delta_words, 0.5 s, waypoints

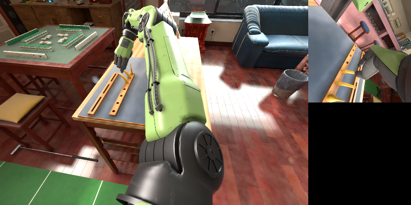R -155 358 580, -30 95 2, -20 -5 -98, 7, tips 15 31 125, 16 62 126, 6 44 74, -10 40 66. Base. Head -70 46. Camera 472, -1 72 70, 100 1 0

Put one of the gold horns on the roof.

R right 2 down 60 near 1 tipaway 1 cw 1 tipright 1 close 1t500500500i500500500m500500500r500500499 B500500500 E500500
